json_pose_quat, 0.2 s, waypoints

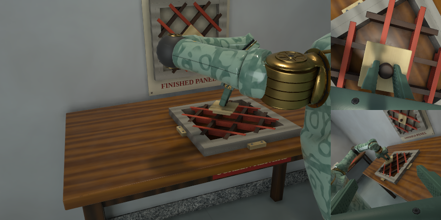R 383 -350 328, 34 93 -15, 84 -37 -39, 110. L 526 258 101, 16 27 -95, 85 -52 0, 25. Base. Camera -433 526 484, 92 -5 -38, -8 -100 -5
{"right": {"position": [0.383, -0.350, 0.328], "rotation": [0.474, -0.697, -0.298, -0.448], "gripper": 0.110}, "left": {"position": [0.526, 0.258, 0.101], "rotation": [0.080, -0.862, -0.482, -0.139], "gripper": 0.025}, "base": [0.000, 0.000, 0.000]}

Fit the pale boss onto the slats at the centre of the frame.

{"right": {"position": [0.382, -0.349, 0.329], "rotation": [0.474, -0.696, -0.299, -0.449]}, "left": {"position": [0.540, 0.238, 0.101], "rotation": [0.074, -0.864, -0.479, -0.139], "gripper": 0.000}}
